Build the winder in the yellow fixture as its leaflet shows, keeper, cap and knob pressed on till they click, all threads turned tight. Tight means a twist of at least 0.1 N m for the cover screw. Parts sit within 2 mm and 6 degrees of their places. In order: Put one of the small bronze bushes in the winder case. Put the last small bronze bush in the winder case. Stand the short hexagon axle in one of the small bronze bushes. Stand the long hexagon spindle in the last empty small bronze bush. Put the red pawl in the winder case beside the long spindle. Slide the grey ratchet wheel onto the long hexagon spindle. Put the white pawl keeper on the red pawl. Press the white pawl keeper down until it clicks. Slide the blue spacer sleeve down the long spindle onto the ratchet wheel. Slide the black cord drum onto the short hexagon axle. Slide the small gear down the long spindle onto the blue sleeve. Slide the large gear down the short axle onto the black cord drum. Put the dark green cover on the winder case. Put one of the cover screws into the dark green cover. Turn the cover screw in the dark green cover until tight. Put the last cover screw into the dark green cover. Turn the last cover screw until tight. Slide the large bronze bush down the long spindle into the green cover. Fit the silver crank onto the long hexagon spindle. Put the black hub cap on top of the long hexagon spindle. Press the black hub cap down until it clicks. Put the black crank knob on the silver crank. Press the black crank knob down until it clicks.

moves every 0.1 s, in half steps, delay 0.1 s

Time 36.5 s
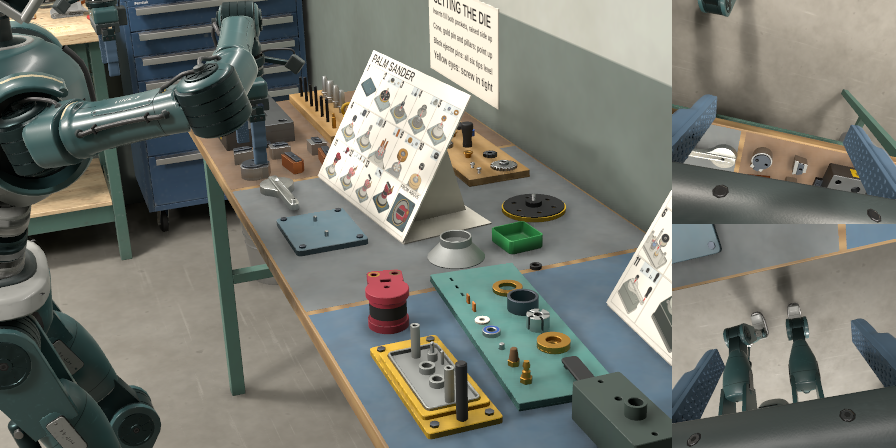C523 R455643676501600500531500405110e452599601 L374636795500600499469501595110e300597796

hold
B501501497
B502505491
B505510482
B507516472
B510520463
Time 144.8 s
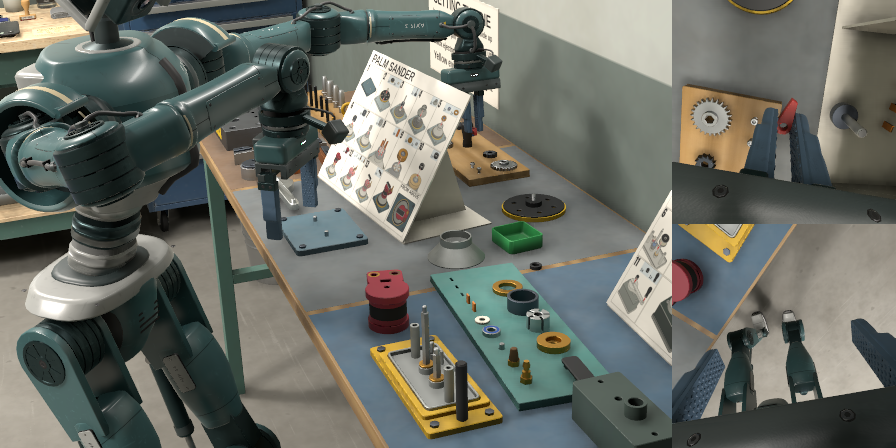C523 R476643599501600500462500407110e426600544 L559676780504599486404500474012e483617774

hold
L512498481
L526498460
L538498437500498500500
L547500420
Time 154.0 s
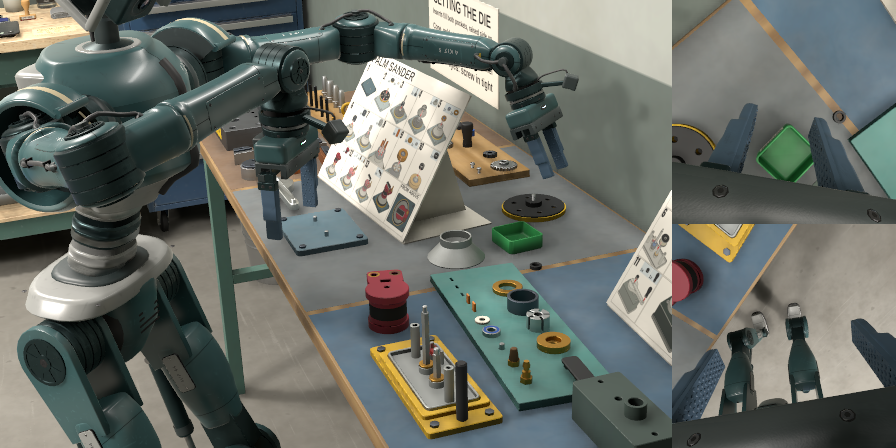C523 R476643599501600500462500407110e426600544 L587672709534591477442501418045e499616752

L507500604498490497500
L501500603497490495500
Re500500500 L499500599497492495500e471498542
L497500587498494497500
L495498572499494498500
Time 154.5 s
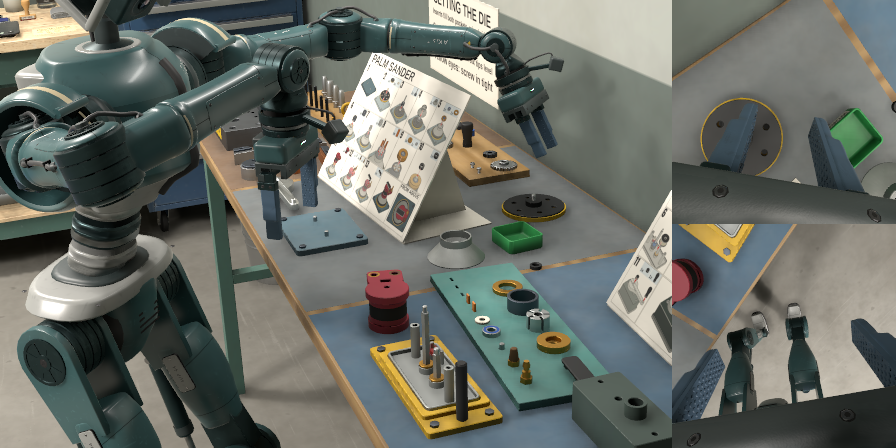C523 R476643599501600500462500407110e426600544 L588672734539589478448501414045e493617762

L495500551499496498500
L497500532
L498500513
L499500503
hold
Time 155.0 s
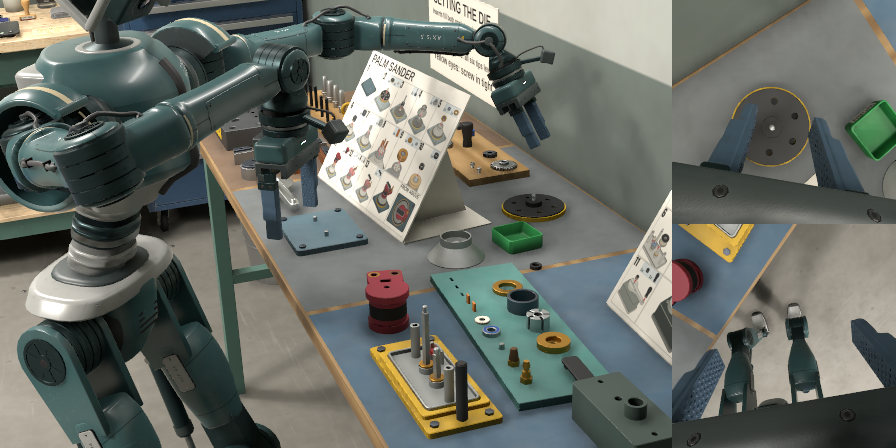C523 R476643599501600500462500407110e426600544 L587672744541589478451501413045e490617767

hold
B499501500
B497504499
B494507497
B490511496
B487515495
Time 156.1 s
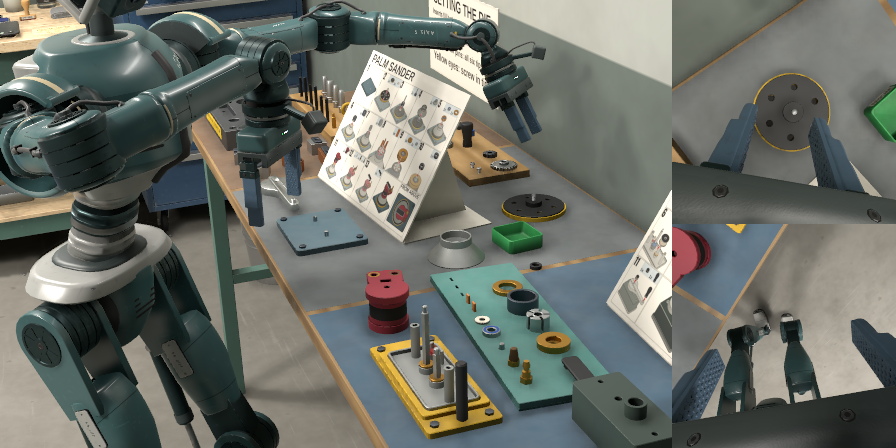C523 R468643613500600500459500409110e417600558 L583672755540589477448501415045e488617779

B473532489
B471534488
B470536488
B469538488
B468538487
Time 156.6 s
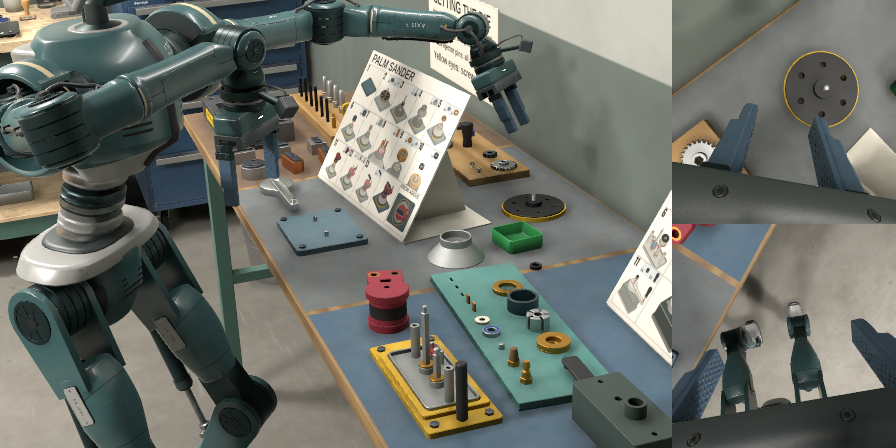C523 R457643636501600500455500411110e403600585 L579672772539589475444501417045e485617802

B467538487
B467539487
B468539487
B468538487
B469537488
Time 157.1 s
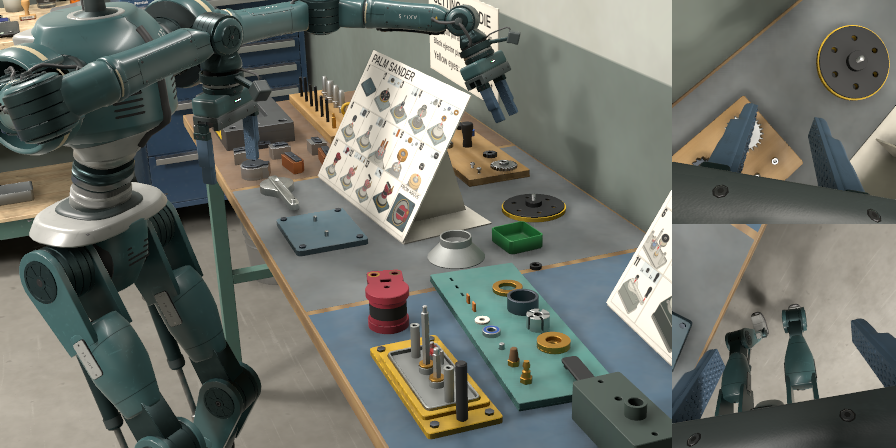C523 R448643657500600500451500413110e393600606 L576672788538589473440501420045e483617820

B470535488
B472533489
B473532489
B475530490
B477527491
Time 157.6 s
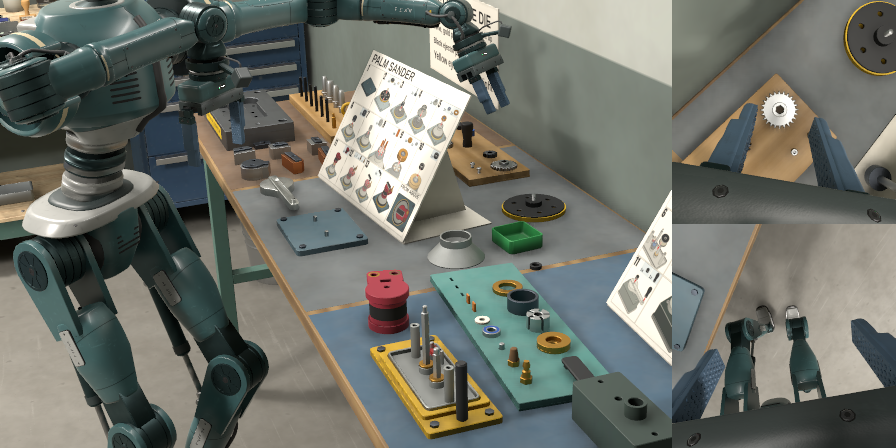C523 R440643680500600499447500415110e381600634 L574672804536589471436501423045e482617843

B480524492
B482521493
B485517494
B488513495
B492510497
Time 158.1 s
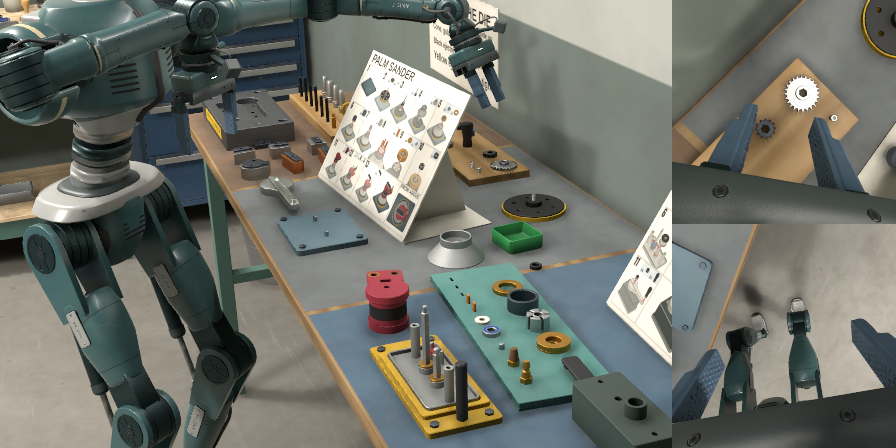C523 R436643692500600499445500417110e376600647 L573672813536589470435501424045e482617853

B495507498
hold
hold
hold
L499514503
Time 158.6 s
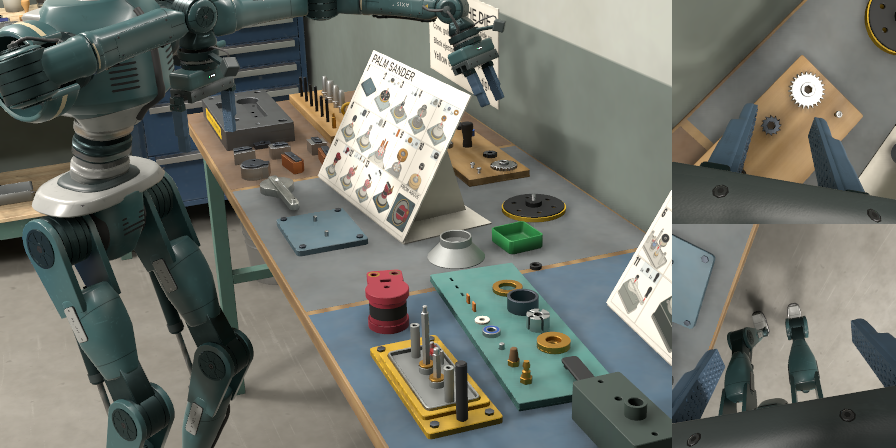C523 R435643694500600500445500417110e375600651 L573672814535589470434501425045e482617856

L498534508
L497556511
L498570508
L498574504
L500570500
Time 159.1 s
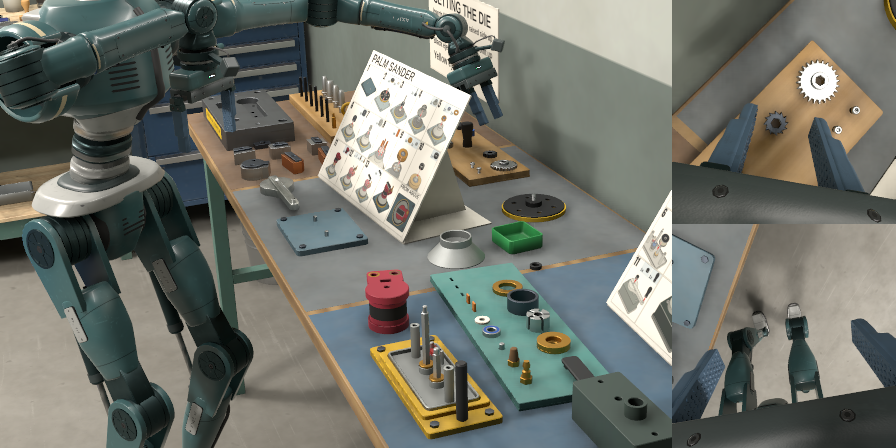C523 R435643694500600500445500417110e375600650 L572685816535589470434501425045e482621856

L500554500
L500536500
L501516502
L500504500
hold
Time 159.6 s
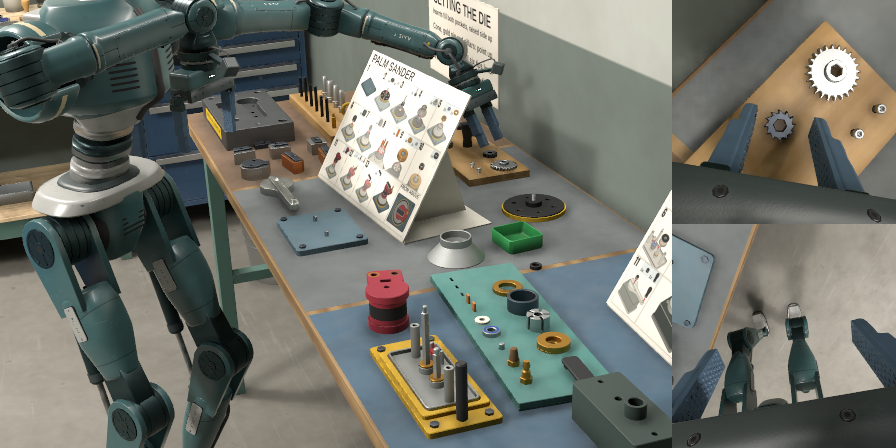C523 R435643694500600500445500417110e375600650 L572695816535589470434501425045e483626853

hold
L500514500500494500500
L500528500500492500500
L502530499500494500500
L502522499
L500514500
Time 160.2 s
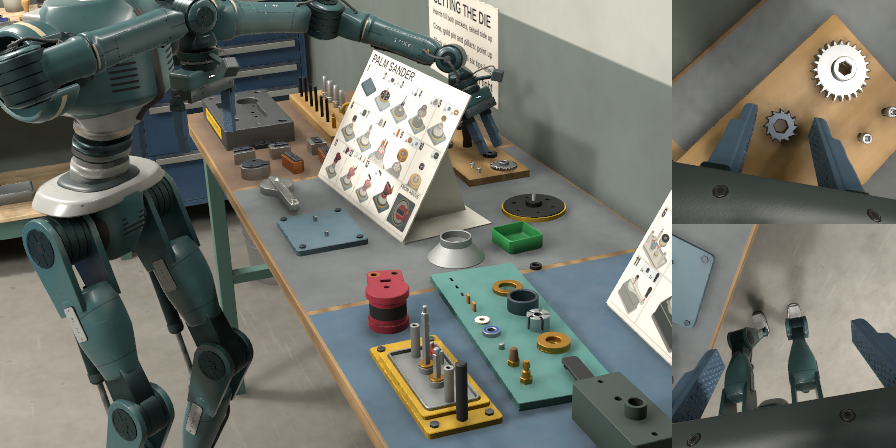C523 R435643694500600500444500417110e375600650 L572700816537589472437501422045e483627852

hold
hold
L500500500500500500460
L500500500500500500460
L500500500500500500460
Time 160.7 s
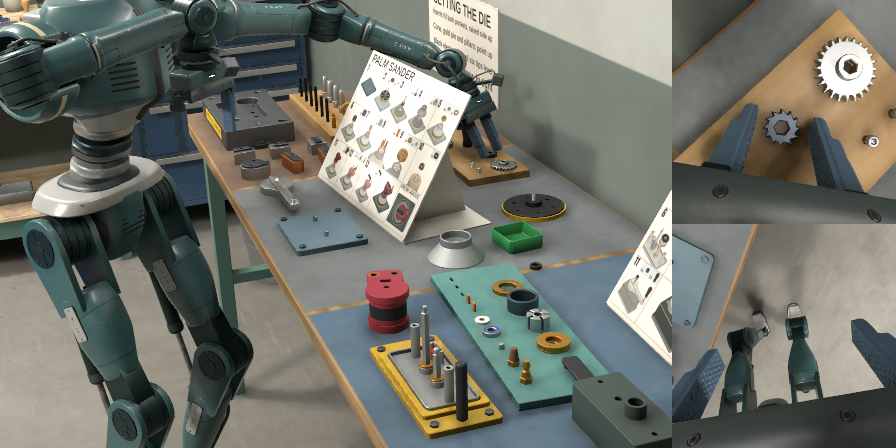C523 R435643694500600500445500417110e375600650 L572702816537589472438501422036e483628852

hold
hold
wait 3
L500478500
L500454500
L500430500
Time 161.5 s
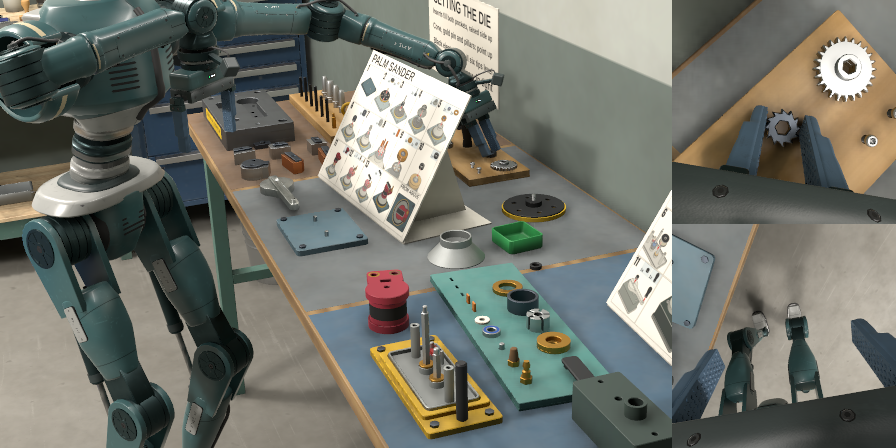C523 R435643694500600500445500417110e375600650 L572700816537589472438501422029e483627852

L500416500
L500408500
L499410498
L500428500
L502448499
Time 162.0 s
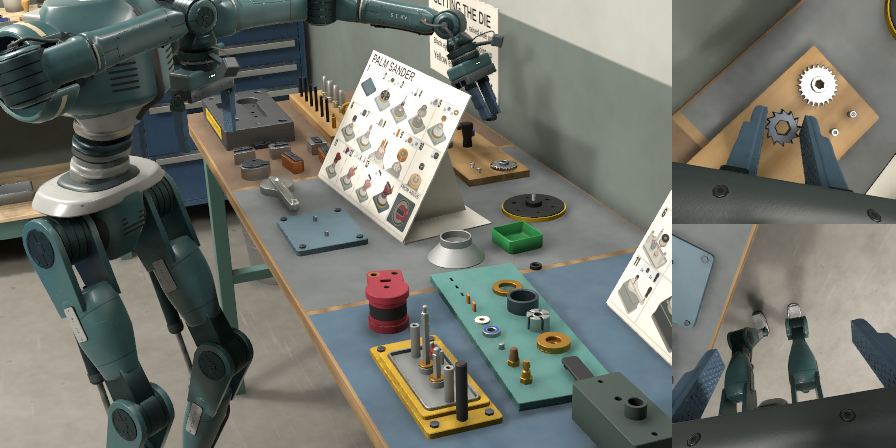C523 R435643694500600500444500417110e375600650 L572678816537588472438501422029e481619857

L502474499
L500492500
hold
hold
hold
B502497501
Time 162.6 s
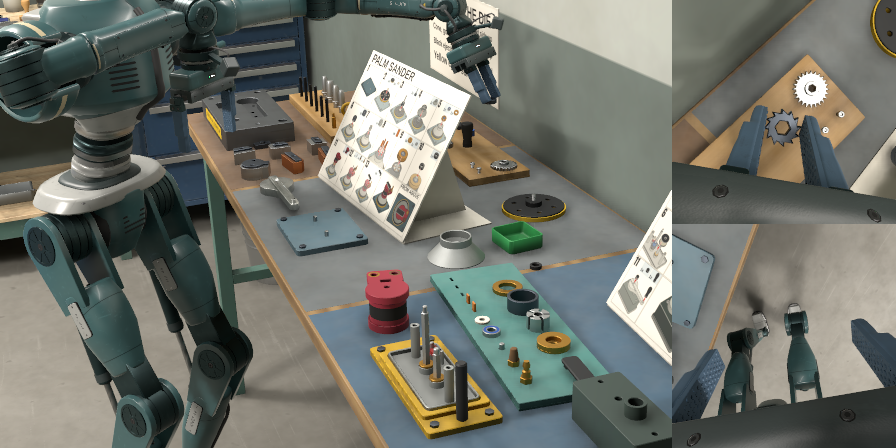C523 R435643694500600500445500417110e375600650 L572671816537589472438501422029e481617857

B506494502
B509490503
B512486503
B515483504
B517481505
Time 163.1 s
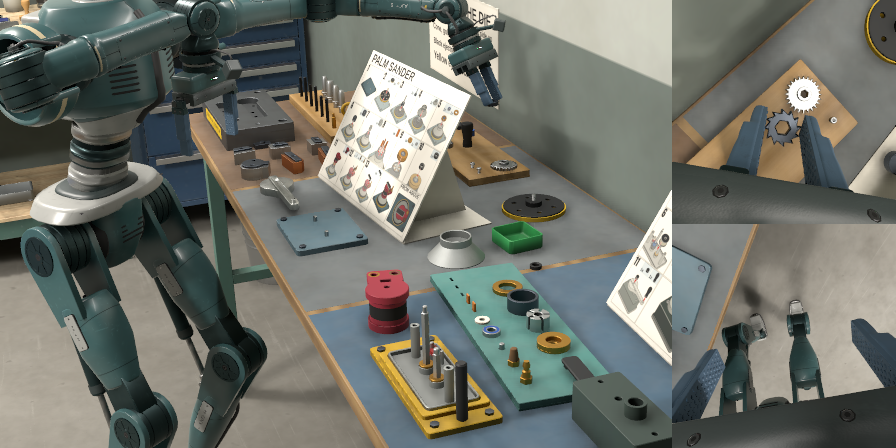C523 R437643688500600499445500416110e376600645 L573671811537589472438501421029e481617853

B519478506
B522475507
B525472507
B527470508
B528468508
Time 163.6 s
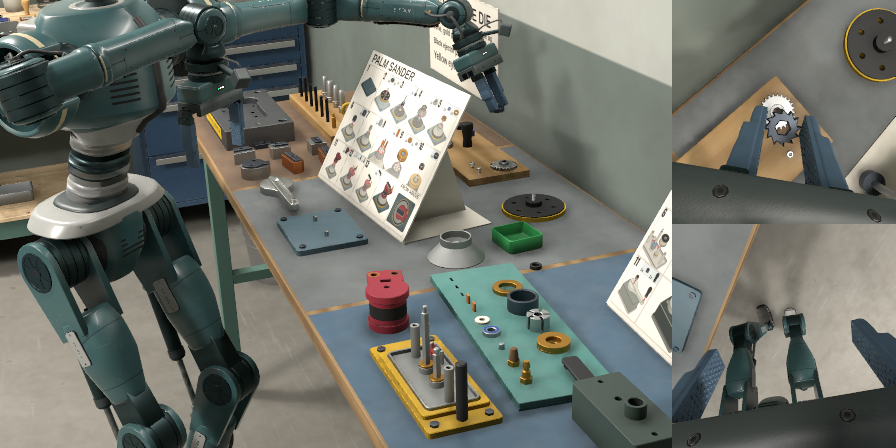C523 R442643670500600500448500415110e384600624 L575671797538589473441501420029e482617835

B529466509
B531465509
B532464510
B533463510
B534462510
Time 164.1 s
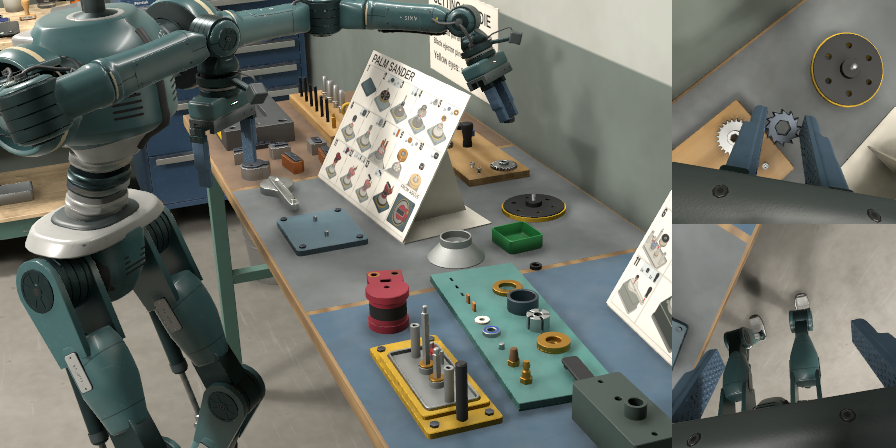C523 R450643647500600500451500413110e393600599 L578671779539589474444501417029e484617813

B534461510
B534462510
B534462510
B533463510
B532463510
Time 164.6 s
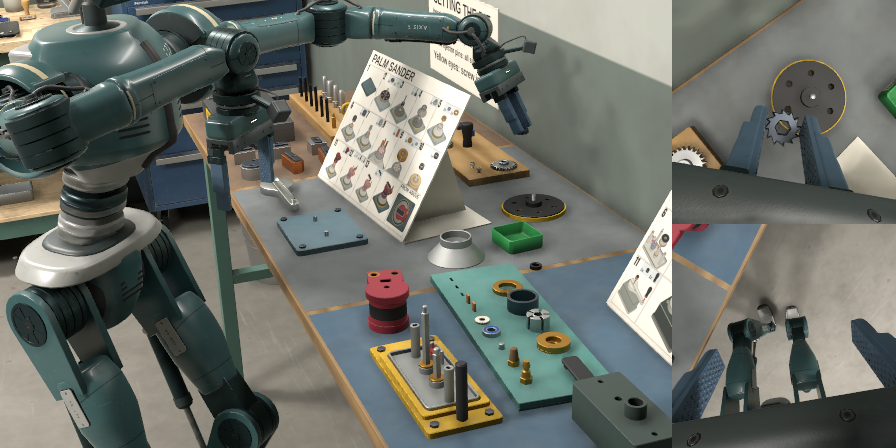C523 R458643624500600500454500411110e402600577 L581671760540589476446501416029e486617794

B531464509
B530466509
B529468509
B527470508
B525471507
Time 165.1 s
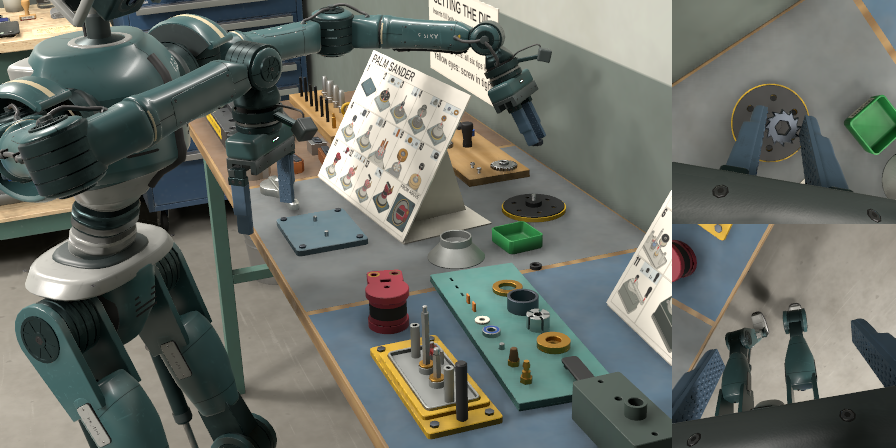C523 R467643603500600500457500410110e413600553 L586671743541589477449501414029e489617773

B523474507
B521476507
B518479506
B515482504
B512486503
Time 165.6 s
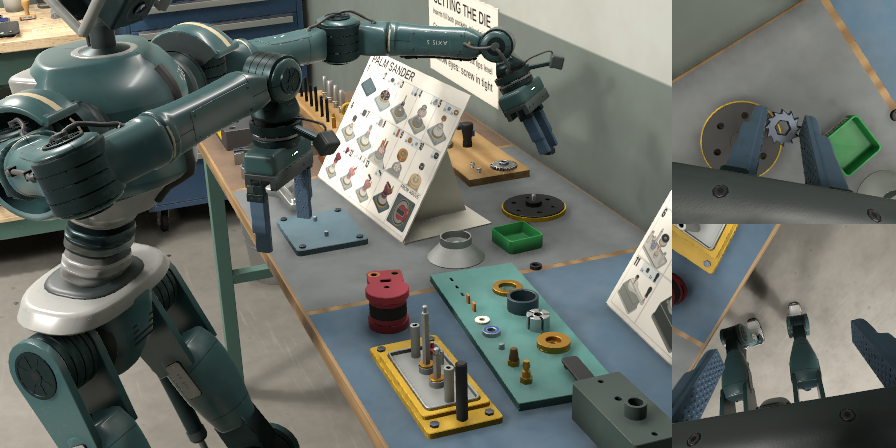C523 R474643587500600500459500409110e421600536 L589671731541589478452501413029e492617757

B510489503
B507493502
B504496501
hold
hold
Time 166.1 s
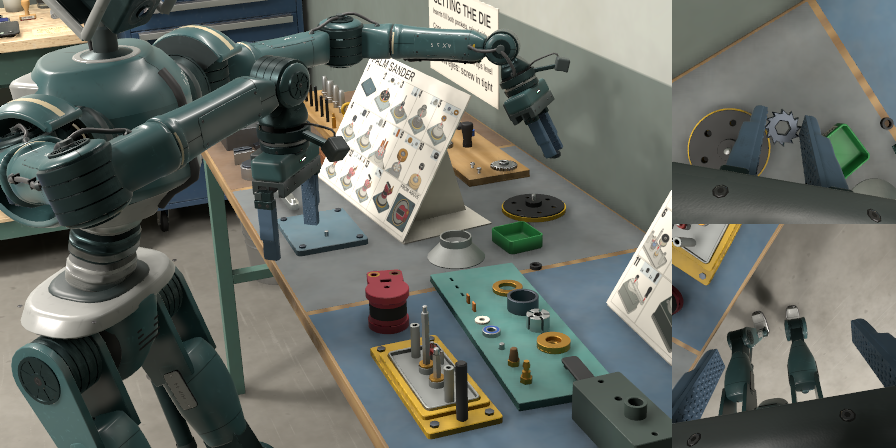C523 R476643582500600500460500408110e425600529 L590671726541589479452501412029e493617751

hold
hold
hold
L498478497500502500500
L495458487500506500500
L483458454500516500500
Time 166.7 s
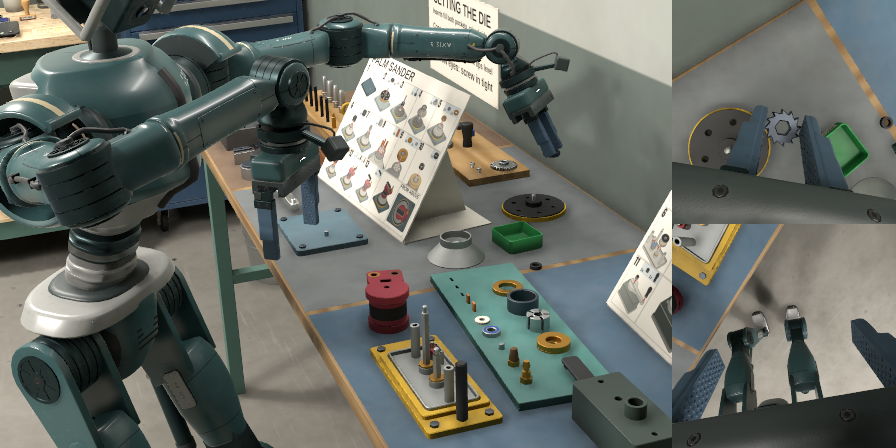C523 R476643583500600500460500408110e425600529 L590668726541588478451501413029e493616752

L470468420500526500500
L462480404500532500500
L455490401500534500500
L452498403498536501500
L450500404498536501500
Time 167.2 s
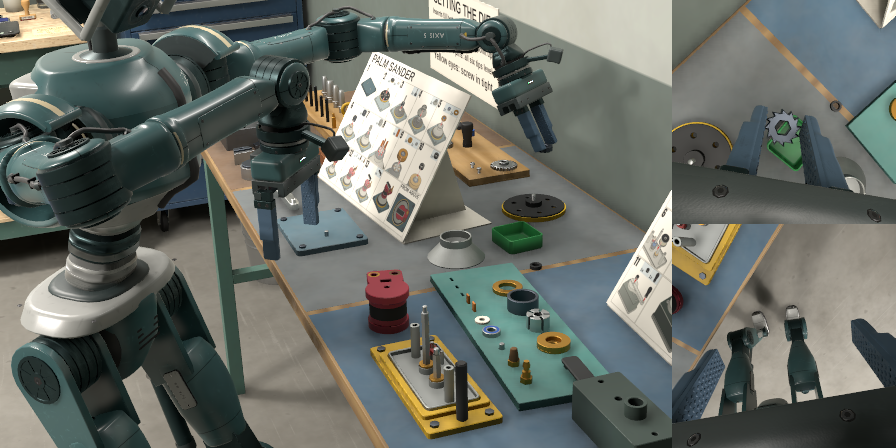C523 R476643582500600500460500408110e425600529 L580662703534589468430501428029e493615752

L447500408498538501500
L448500412500538500500e509496488
L447502415500536500500e515494482
L448504417501536502500e514496480
L449504419498536501500
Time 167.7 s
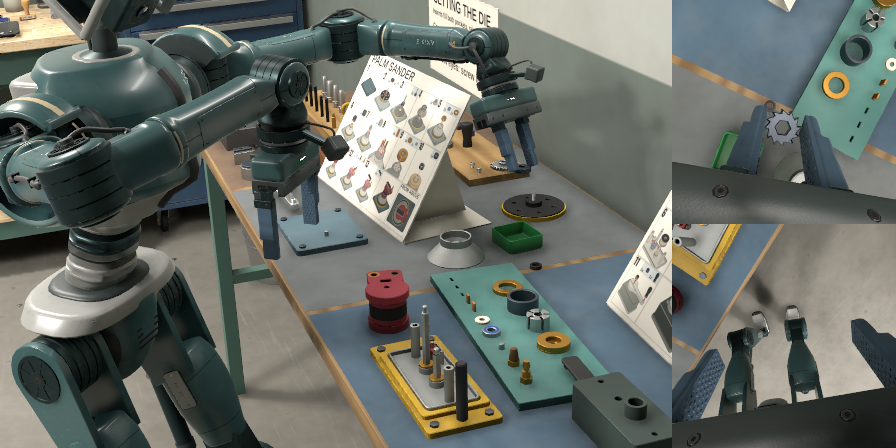C523 R476643583501600500460500408110e425600529 L568662681522589459411501454029e495615749

L449504419498538501500
L450504420500538500500
L451504422500536500500
L453504421500536500500
L453504421500536500500
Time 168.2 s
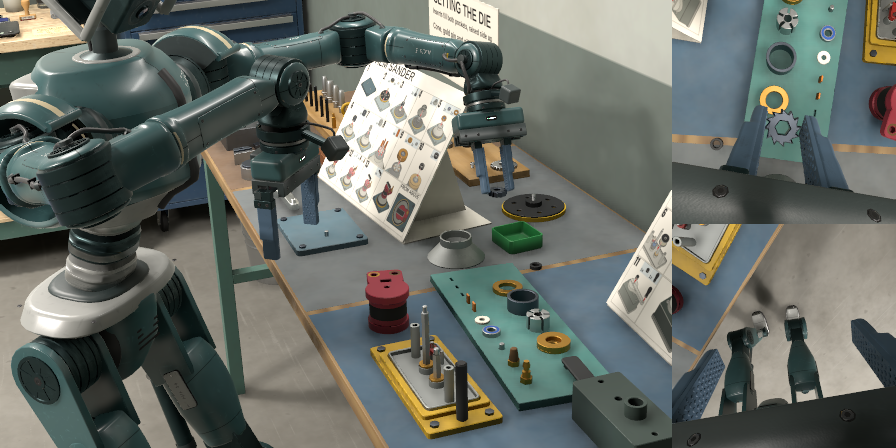C523 R476643582500600500460500408110e425600529 L554663659506589454401500487029e501616741

L453504418498536501500
L457504416498536501500e525498442
L459504415500536500500
L460504414500536500500
L459506413500536500500
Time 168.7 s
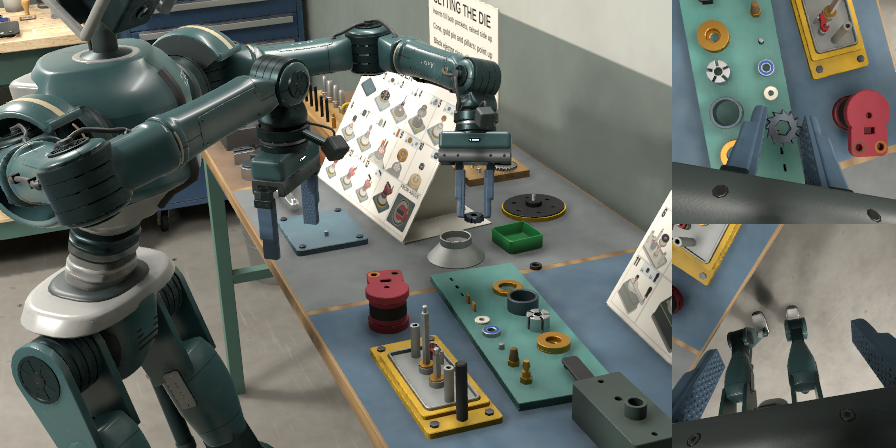C523 R476643583501600500460500408110e425600529 L541665637490588454402500522029e508616726

L458506411500536500500
L457508409500538500500
L457510409500536500500
L454512407500534500500
L452512408500534500500
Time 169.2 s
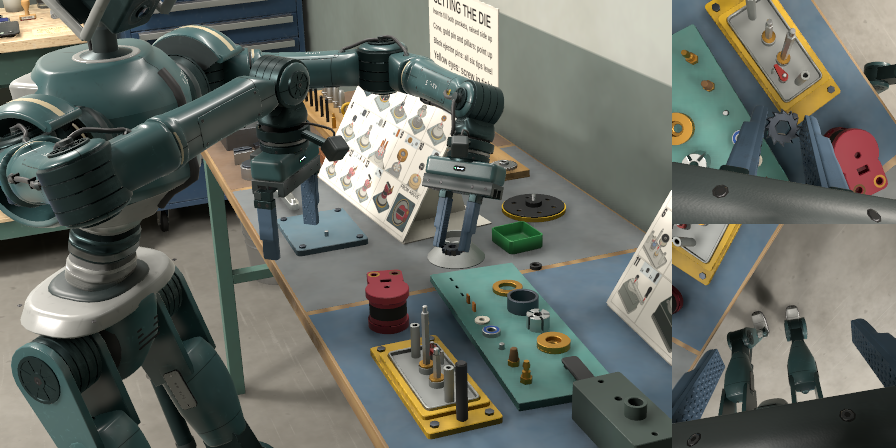C523 R476643582500600500460500408110e425600529 L530667612474588461416500554029e512618702

L455516417499530498500
L461522432499524498500
L476528458500516500500
L490530483
L498520497498502501500
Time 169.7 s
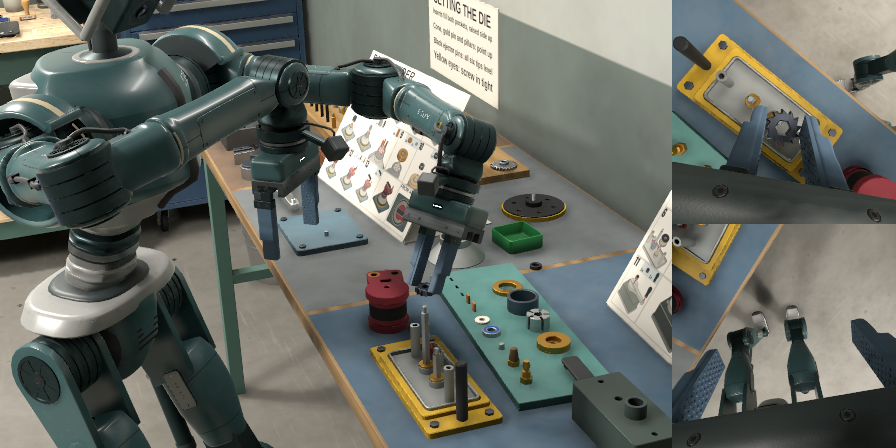C523 R476643582501600500460500408110e425600529 L519673592465589469433499574029e508623678

hold
hold
hold
L498500501502498499500
L498502501
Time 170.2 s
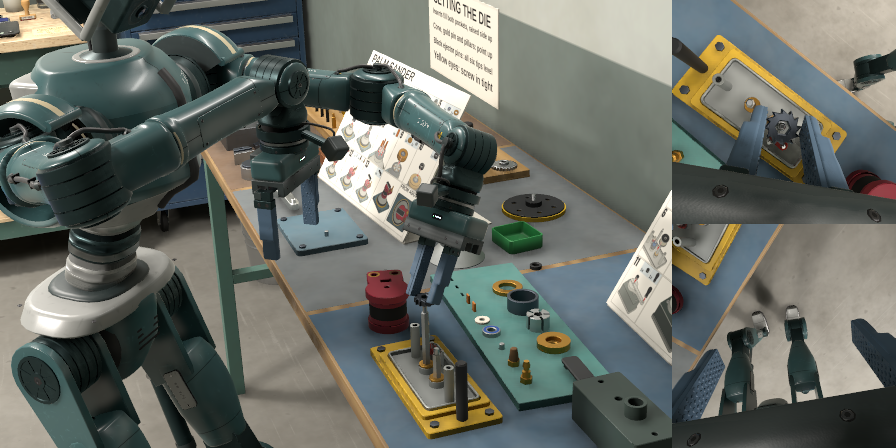C523 R476643582501600500460500408110e425600529 L519675592465588469433500574029e508623678

L500510500
L500518500
L500522500
L500520500
L500512500
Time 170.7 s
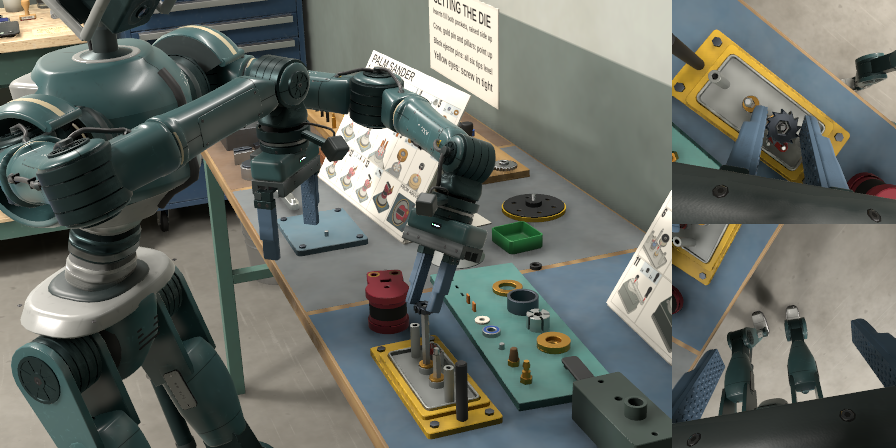C523 R476643582500600500460500408110e425600529 L519679592466589469432500574029e508625678

hold
hold
L500516500
L500536500
L500554500
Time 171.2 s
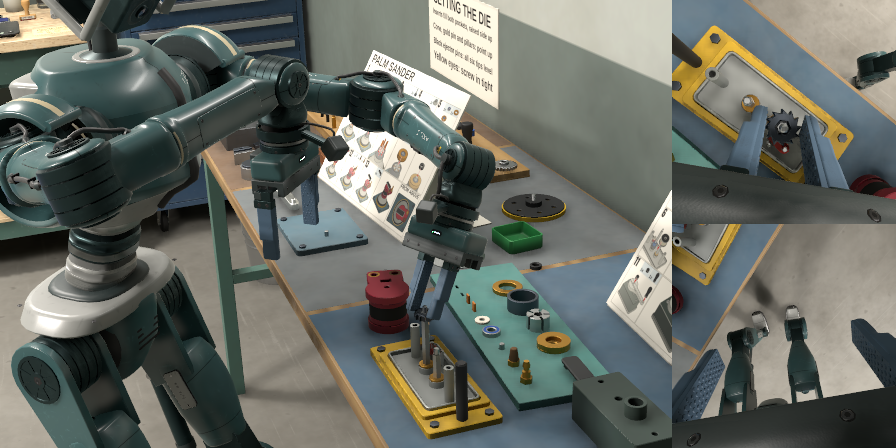C523 R476643582501600500460500408110e425600529 L519682592466589469432500574029e508626678

L500560500
L500558500
L500550500499500498500
L500538500
L500524500
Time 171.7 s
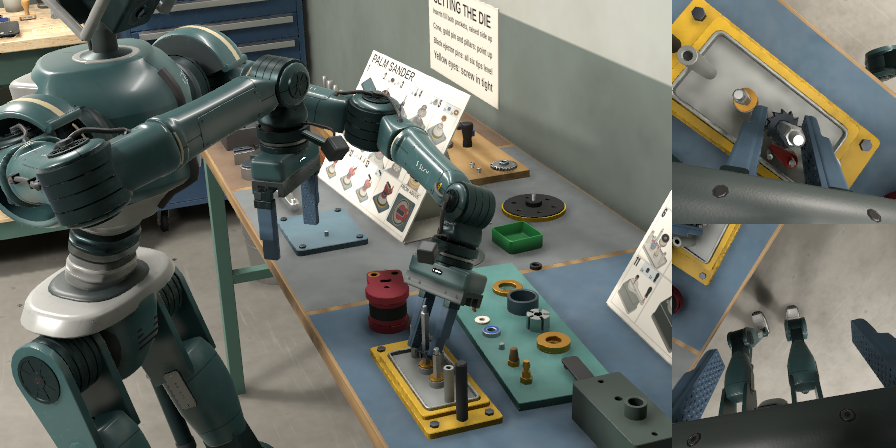C523 R476643582500600500460500408110e425600529 L518697592466589469433500574029e506634676

L500512500
hold
hold
hold
L500500500500500500510
L500500500500500500507
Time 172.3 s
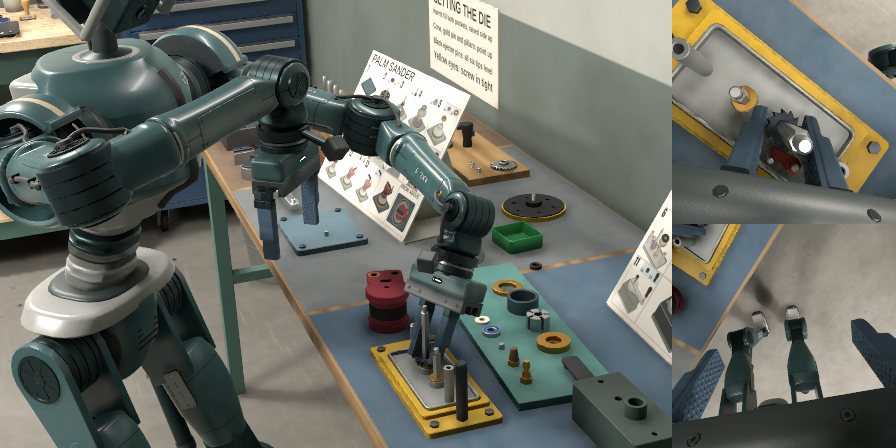C523 R476643582500600500460500408110e425600529 L518699592466589469433500574029e505635676

hold
hold
L500486500
L500466500
L507440505500496500500e513460515
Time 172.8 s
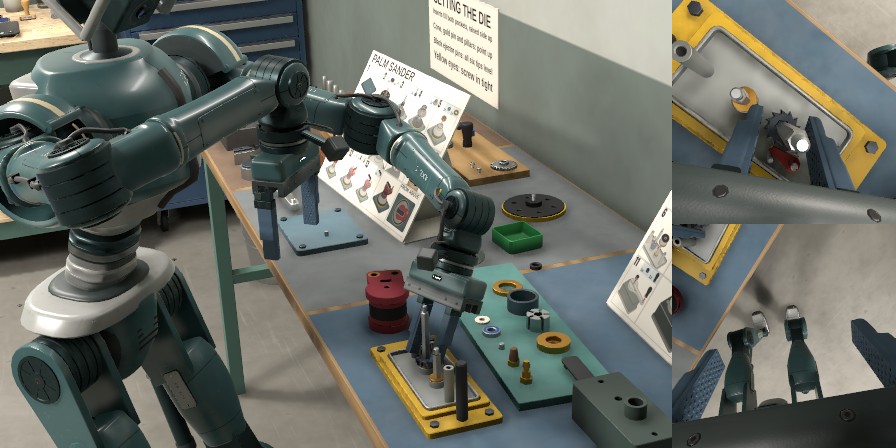C523 R476643582500600500460500408110e425600529 L518697592466589469433500574036e506635676

L520420511502490499500e516448521
L541418523503486498494
L561432539503486498500
L576454553502484496500
L584474563502484496500
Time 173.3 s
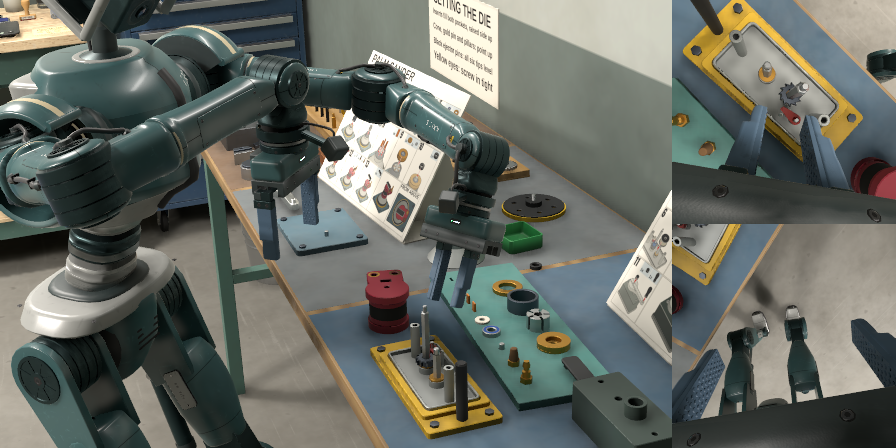C523 R476643582501600500460500408110e425600529 L529678598471590467425500566030e509624682

L584488567505482497500
L582496571505482497500
L579500577505482497500
L574502582505480497500
L571502584505480497500
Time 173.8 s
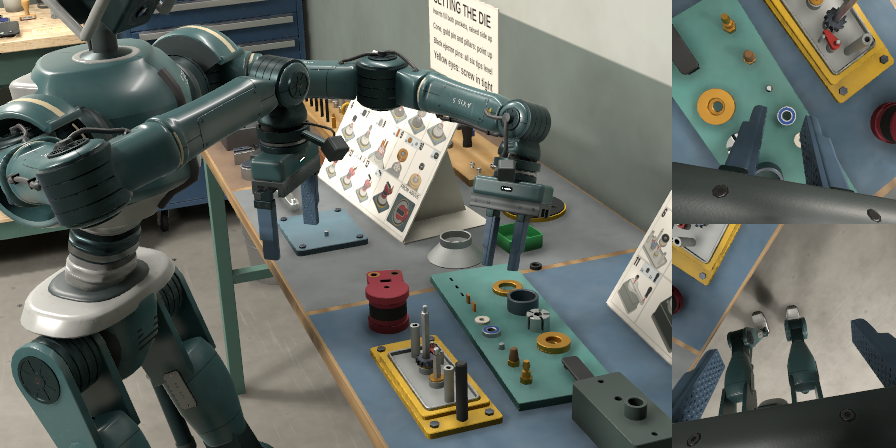C523 R476643582501600500460500408110e425600529 L553676620480592467414500551030e511621692

L568502588505480497500
L563500591505480497500
L558500594505480497500
L552500595505480497500
L547502598507480496500
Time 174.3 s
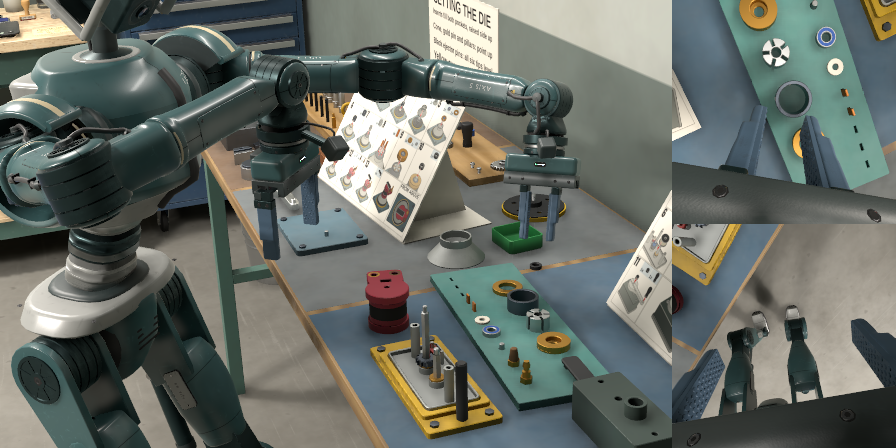C523 R476643582501600500460500408110e425600529 L570676645489594468406500533030e512620702

L541502601508480498500
L536500604506480499500
L532500604506480499500
L526500605506478499500
L519500606506478499500
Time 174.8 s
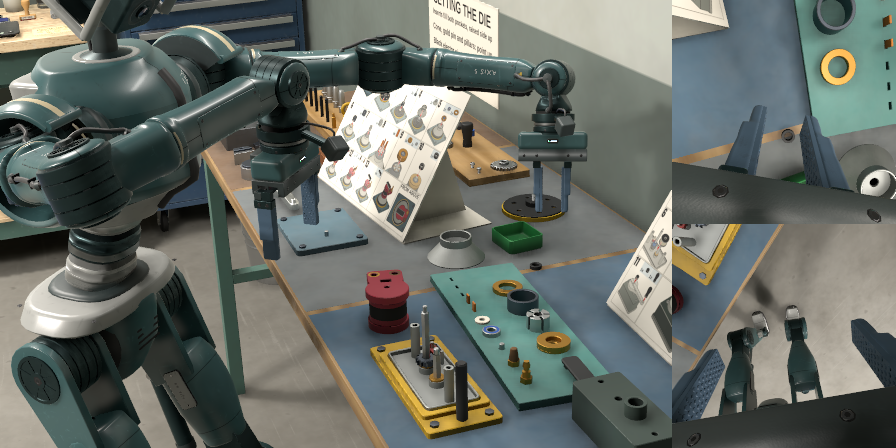C523 R476643582501600500460500408110e425600529 L580676674496596473401500514030e511619714

L516500608506480499500
L510502610506480499500
L504502608506480499500
L498500609505480501500
L493500608505480501500
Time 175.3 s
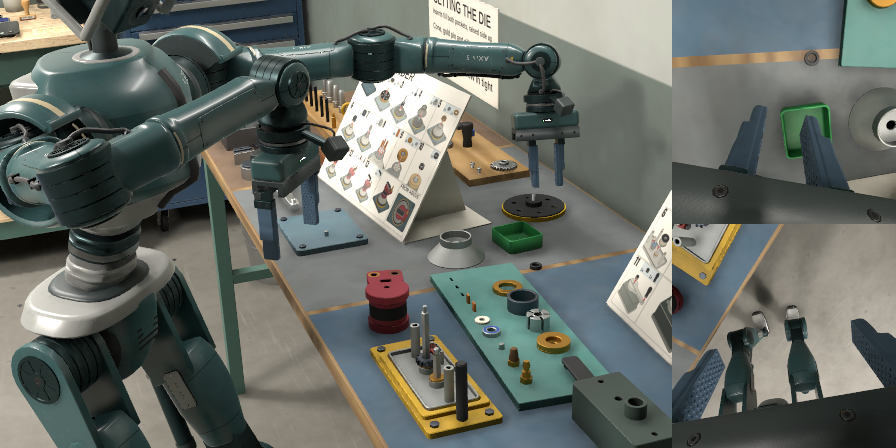C523 R476643583500600500460500408110e425600529 L582676701502597477400501497030e507619727

L488500608507480500500e475490558
L483500607507482500500e473490557
L477500605504482500500e470496556
L471502606505482501500e466498557
L466500605505482501500
